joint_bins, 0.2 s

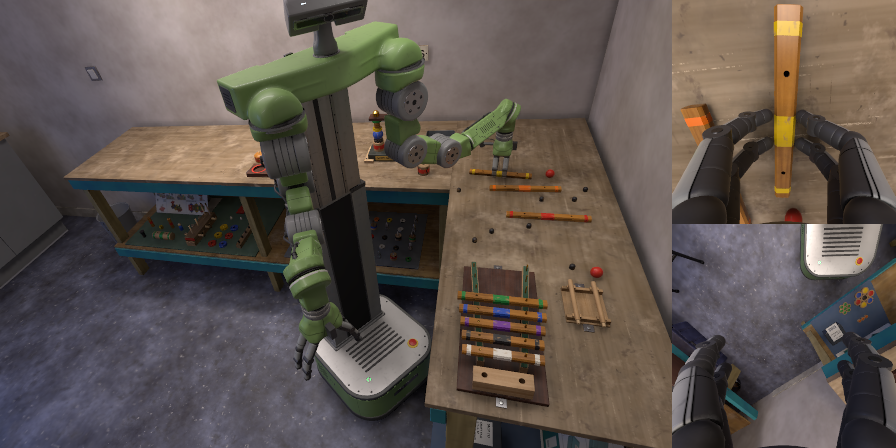R joints 28 -35 91 63 105 165 -13, 387 -360 145, 0 0 -100, 0 100 0, 126, tips 18 -74 147, 18 74 147, -18 74 147, -18 -74 147. L joints 85 2 51 49 135 127 -10, 125 662 19, 0 0 -100, -50 87 0, 25, tips 19 20 147, 18 -21 147, -18 -20 147, -18 22 147. Torso joints 741. Base. Camera 906 -571 955, -68 39 -62, 60 79 -15

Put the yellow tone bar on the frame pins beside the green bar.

128 128 128 128 128 128 128 255 128 128 128 128 128 128 128 128 128 128 128 128 128 129 126 128 130 125 129 33 128 127 128 128 131 128 128 131 128 128 125 128 128 128 128 128
